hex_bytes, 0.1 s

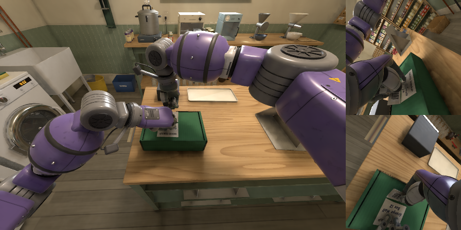R -15 333 323, 5 79 -61, 22 59 78, 0, tips 15 40 124, 17 49 125, 6 45 62, -10 43 56. L -18 329 254, 19 90 39, -97 24 -8, 0, tips 14 -37 124, 16 -57 126, 6 -44 74, -10 -40 66. Base. Head 0 46. Camera 1298, 0 72 70, 100 0 0

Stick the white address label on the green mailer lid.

800800800800800800FFF800800800800800800800800800800800800809801819800800800FFF800800800800800800800800800800800800800800800800800
